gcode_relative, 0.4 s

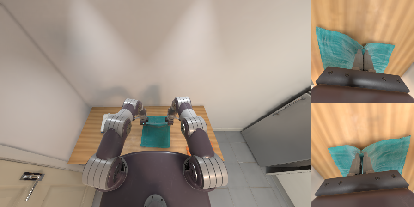R 492 -139 905, 0 1 -100, -100 3 0, 11. L 491 107 906, 0 0 -100, 100 -2 0, 7. Base. Head 0 52. Camera 20 0 1847, 61 0 -79, 0 -100 0

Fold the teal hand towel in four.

T1 G91 G1 X5.4 Y-2.9 Z41.6 A-0.5 B-0.1 C0.5 S6.1
T2 G91 G1 X6.2 Y-1.2 Z41.4 A0.0 B0.0 C0.0 S4.5
